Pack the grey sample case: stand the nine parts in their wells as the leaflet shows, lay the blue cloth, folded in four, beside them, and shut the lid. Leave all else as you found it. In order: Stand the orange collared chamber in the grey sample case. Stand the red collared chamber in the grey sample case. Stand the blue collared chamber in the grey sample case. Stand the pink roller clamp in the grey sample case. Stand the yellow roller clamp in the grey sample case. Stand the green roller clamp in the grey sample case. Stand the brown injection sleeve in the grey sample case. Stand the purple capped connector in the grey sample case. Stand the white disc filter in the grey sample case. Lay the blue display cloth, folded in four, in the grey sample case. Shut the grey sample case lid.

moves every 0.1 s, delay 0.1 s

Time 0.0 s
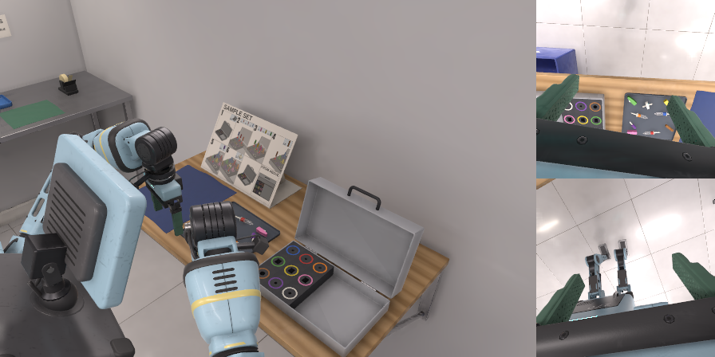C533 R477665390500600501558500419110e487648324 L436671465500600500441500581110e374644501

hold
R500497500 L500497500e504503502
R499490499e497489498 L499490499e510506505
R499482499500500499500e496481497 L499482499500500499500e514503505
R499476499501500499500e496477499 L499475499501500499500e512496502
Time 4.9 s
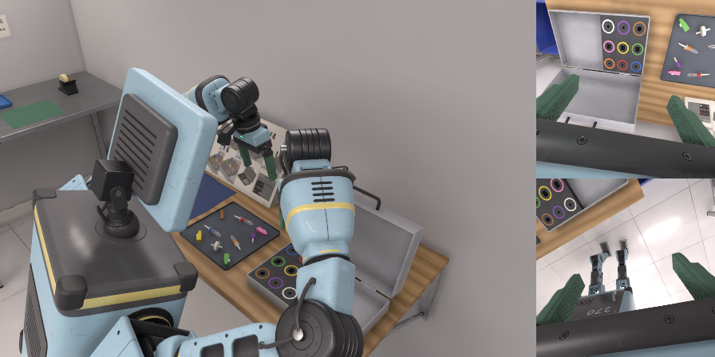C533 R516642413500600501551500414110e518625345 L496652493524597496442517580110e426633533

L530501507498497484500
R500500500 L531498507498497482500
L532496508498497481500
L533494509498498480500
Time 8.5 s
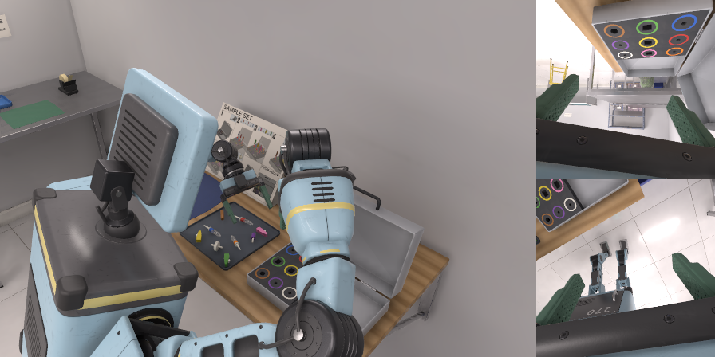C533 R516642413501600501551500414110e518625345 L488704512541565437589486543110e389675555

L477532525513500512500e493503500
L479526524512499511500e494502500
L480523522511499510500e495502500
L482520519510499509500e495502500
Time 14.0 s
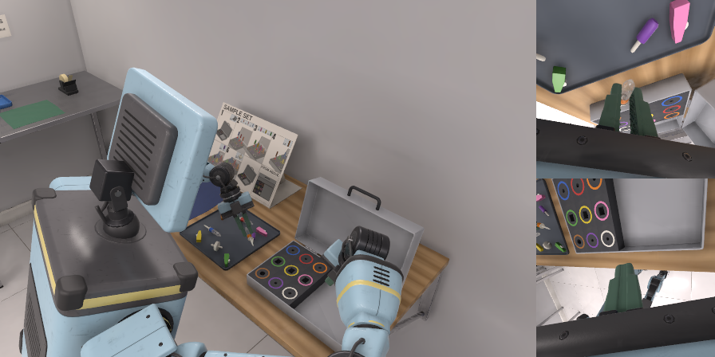C533 R539699441476589538568543441000e531660346 L485734525540584463591469527012e388683554

L543485477531514487500
L543486476532514489500e552491490
L544486476533513492500e557488484
L543487477534512494500e559488478
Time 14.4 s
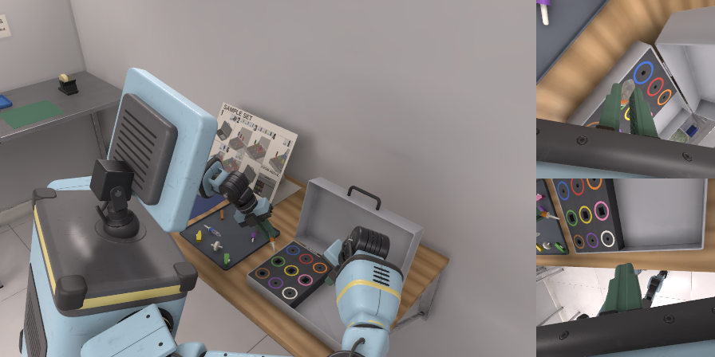C533 R539699441476589538568543441000e531660346 L506726513554584496582446481012e408681551

L542487478534512496500e559486472
L540490478535512499500e558486466
L540490477535510501500e556484459
L538493478534509503500e551485454
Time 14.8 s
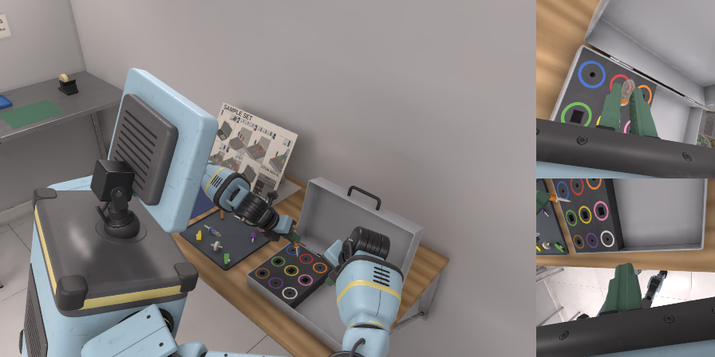C533 R539699441476589538568543441000e531660346 L525721502561575527572462441012e434675539

L531500482529507504500e541491457
L523507487523505504500
L512514493513502503500
L504515498505501501500
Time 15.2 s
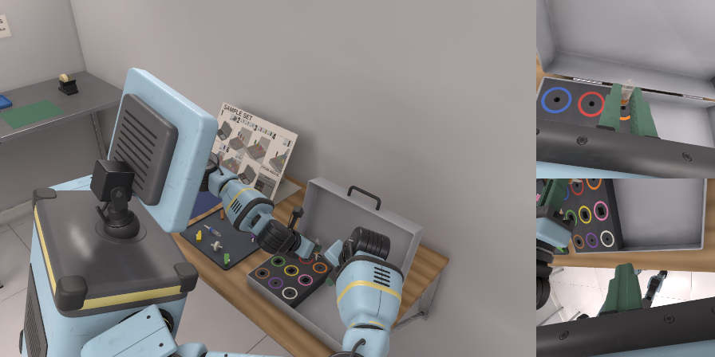C533 R539699440476589538568544441000e531660346 L538720494562562548566493425012e452671521

L500511501
L499504501
hold
hold
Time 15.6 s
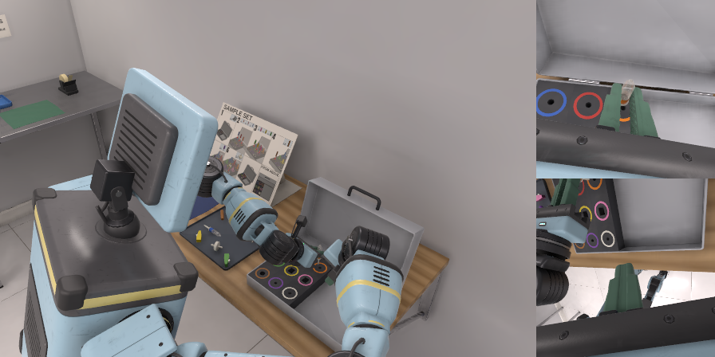C533 R539699441476589538568543441000e531660346 L540725493562559552564500423012e454673519

L501501500
L502502499499500500500
L503502498
L504502498499500500500
L503504498
